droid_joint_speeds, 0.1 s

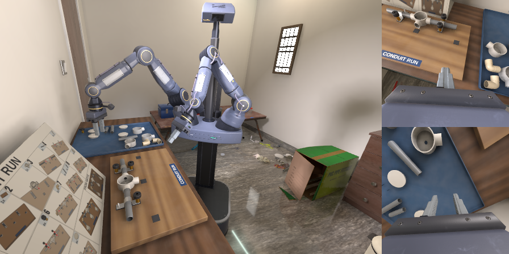R joints 15 34 -37 80 6 57 34, 420 -538 98, 0 0 -100, 99 16 0, 39. L joints -83 60 -47 119 -50 -23 67, 404 -141 95, 50 -46 -73, -67 -74 1, 0. Torso joints 532. Base. Camera 1152 116 478, -91 -19 -36, -22 97 4

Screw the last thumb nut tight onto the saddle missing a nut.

[0.66, 0.03, 0.21, -0.38, 0.03, 0.20, -1.06, 0.64, 0.00, 0.00, 0.00, 0.00, 0.00, 0.00, 0.00, 1.00, 0.000, 0.000, 0.000, 0.00]
